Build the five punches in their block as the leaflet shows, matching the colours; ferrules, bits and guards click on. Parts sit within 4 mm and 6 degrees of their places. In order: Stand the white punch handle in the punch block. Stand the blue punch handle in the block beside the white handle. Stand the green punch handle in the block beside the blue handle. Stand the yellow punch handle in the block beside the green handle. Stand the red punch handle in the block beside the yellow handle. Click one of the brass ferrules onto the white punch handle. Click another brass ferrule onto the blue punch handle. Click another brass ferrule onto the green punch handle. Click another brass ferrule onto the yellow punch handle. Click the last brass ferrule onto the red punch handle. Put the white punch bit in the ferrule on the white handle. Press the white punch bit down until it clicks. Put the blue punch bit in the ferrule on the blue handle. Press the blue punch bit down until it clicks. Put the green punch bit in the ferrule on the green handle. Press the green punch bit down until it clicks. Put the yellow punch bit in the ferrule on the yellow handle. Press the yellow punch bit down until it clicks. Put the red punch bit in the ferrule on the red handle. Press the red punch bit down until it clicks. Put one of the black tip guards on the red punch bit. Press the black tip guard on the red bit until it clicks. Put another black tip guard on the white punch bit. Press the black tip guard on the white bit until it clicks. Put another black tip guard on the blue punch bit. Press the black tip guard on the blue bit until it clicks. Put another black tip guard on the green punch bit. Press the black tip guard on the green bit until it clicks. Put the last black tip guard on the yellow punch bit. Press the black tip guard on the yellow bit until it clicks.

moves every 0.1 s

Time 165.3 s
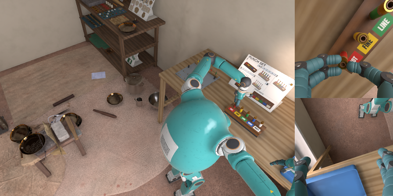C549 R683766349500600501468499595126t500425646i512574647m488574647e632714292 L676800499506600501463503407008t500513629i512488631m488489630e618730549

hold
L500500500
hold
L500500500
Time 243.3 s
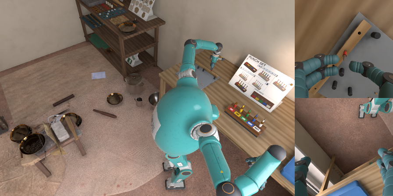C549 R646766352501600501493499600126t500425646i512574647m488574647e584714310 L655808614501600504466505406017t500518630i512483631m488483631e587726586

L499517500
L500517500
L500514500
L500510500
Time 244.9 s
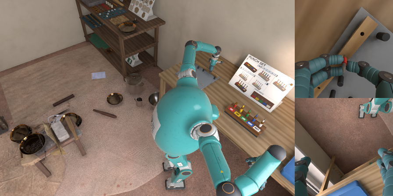C549 R646766352501600501493499600126t500425646i512574647m488574647e584714310 L655816614502600504466505406002t500511630i512491631m488493631e589729586

Lt500495496i500505497m500503497
Lt500492495i500506496m500504496
Lt500493496
L500496500t500492496i500508496m500503499
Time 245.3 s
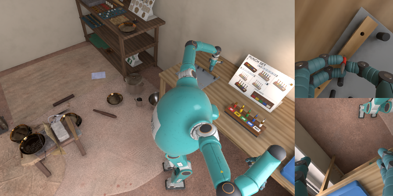C549 R646766352501600501493499600126t500425646i512574647m488574647e584714310 L655816614502600504466505406000t500510629i512490631m488497627e589729586

L500492500t500493496
L500486500i500509496
L500481500t500493496i500510495m500502500
L500478500
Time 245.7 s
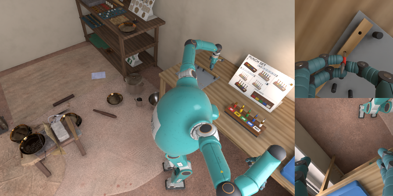C549 R646766352501600501493499600126t500425646i512574647m488574647e584714310 L655811614502600504466505406000t500509629i512490631m488498627e588727586

L500479500
L500488500
hold
L500500500
hold
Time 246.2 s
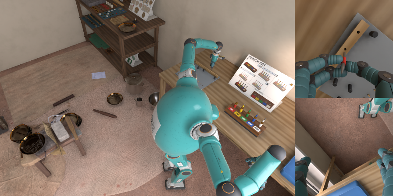C549 R646766352500600501493499600126t500425646i512574647m488574647e584714310 L655805614502600504466505406000t500509630i512490631m488499628e587724586

L500498499
L501490497
L502481493
L503474482
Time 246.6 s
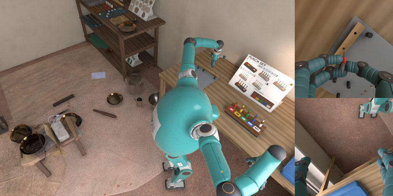C549 R646766352501600501493499600126t500425646i512574647m488574647e584714310 L655799612502600505466505406000t500509630i512490631m488499628e586723586

L505472469
L508474460t500492495i500511494
L509479455
L509480452
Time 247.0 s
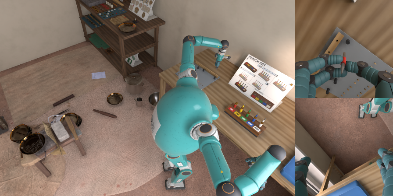C549 R646766352501600501493499600126t500425646i512574647m488574647e584714310 L658789596502600505466505406000t500509630i512490631m488499628e583718585

L509481452
L509484452
L509487450499501500500
L510491449
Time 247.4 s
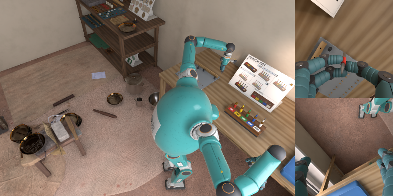C549 R646766352500600501493499600126t500425646i512574647m488574647e584714310 L662781572502600505465505407000t500509630i512490631m488499628e586718585

L510494448
L510497448e526507496
L510499449500500500500e527507495
L510500449e531510493
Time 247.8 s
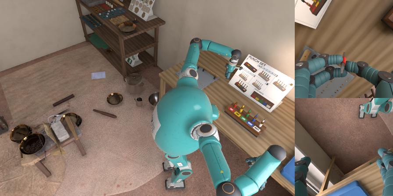C549 R646766352500600501493499600126t500425646i512574647m488574647e584714310 L666780549502600505465506407000t500509630i512490631m488499628e597721583

L510500449e534511490
L510501448e537511487
L510500449e538510484
L509501448499501500500e539510480
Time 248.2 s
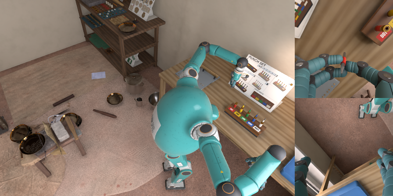C549 R646766352500600501493499600126t500425646i512574647m488574647e584714310 L669780529502600506465506407000t500509630i512490631m488499628e614726577

L510499448e539508476
L510500449e539507472
L509504451500500500500e536507471
L507510461
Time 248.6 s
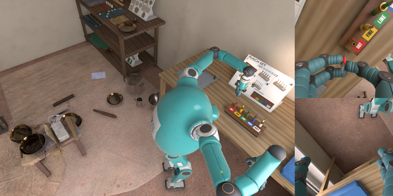C549 R646766352501600501493499600126t500425646i512574647m488574647e584714310 L673781506502600505464506407000t500509630i512490631m488499628e630730565

L505516475
L502516489
L500511497
L500506500t500493496i500512493
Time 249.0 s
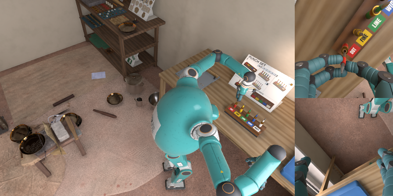C549 R646766352501600501493499600126t500425646i512574647m488574647e584714310 L674787500502600505464506407000t500509630i512490631m488499628e635733561

hold
hold
hold
hold
L500502501
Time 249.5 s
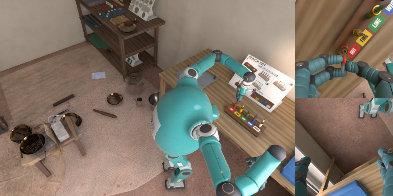C549 R646766352501600501493499600126t500425646i512574647m488574647e584714310 L675787500502600505464506407000t500509630i512490631m488499628e635734561

L500505501499500501500
L500506501
L500506501
L500506500
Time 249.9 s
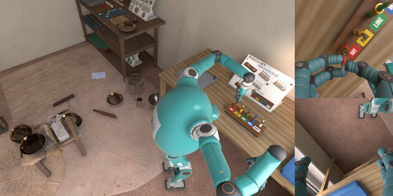C549 R646766352501600501493499600126t500425646i512574647m488574647e584714310 L675789500501600504464504407000t500509630i512490631m488499628e634735561

L500506500
L500505500
L500505500
L500506500
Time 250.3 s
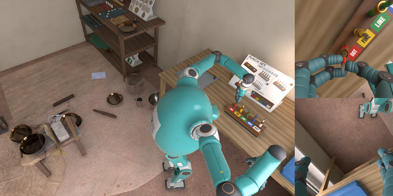C549 R646766352501600501493499600126t500425646i512574647m488574647e584714310 L674792500501600504464505407000t500509630i512490631m488499628e634736562

L500506500
L500505500
L500505500
L500506500
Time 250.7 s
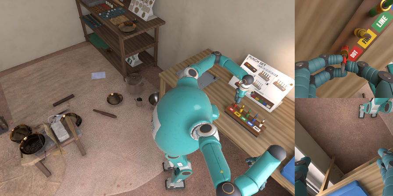C549 R646766352501600501493499600126t500425646i512574647m488574647e584714310 L674795500501600504464504407000t500509630i512490631m488499628e634737562

L500506500
L500506500
L500505500
L500500500
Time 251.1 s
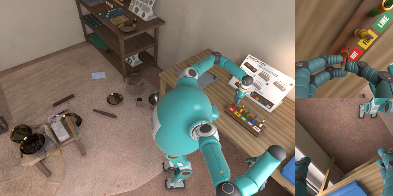C549 R646766352501600501493499600126t500425646i512574647m488574647e584714310 L674796500502600504464505407000t500509630i512490631m488499628e634738562

hold
hold
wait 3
Lt500495498i500509495
Lt500499500i500503499
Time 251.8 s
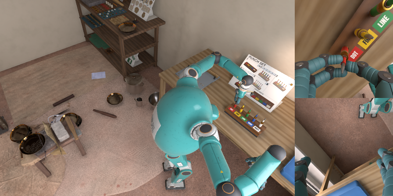C549 R646766352501600501493499600126t500425646i512574647m488574647e584714310 L675796500501600504464504407000t500509630i512490631m488499628e634738562

Lt500501500i500499500m500499500
Lt500503500i500497500m500497500
Lt500504500i500496500m500496500
Lt500505500i500495500m500494501
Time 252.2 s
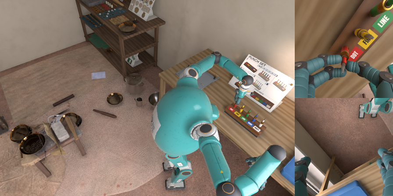C549 R646766352501600501493499600126t500425646i512574647m488574647e584714310 L675796500501600504464504407003t500512630i512488631m488497628e634738562

Li500497500m500491502
Li500499499m500491502
hold
hold
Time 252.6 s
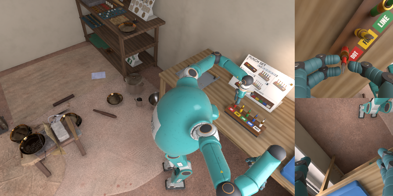C549 R646766352501600501493499600126t500425646i512574647m488574647e584714310 L675796500501600504464504407011t500515630i512485631m488488630e634738562

L499497500m500498501
L499488500
L499480500
L497478500
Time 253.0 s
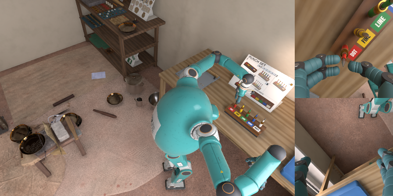C549 R646766352501600501493499600126t500425646i512574647m488574647e584714310 L674792500502600504464504407013t500516630i512486630m488486631e634736562

L495481500t500494499i500505500m500505500
L497489500
Lt500495500i500505500m500505500
L500502500t500497500i500505500m500505500
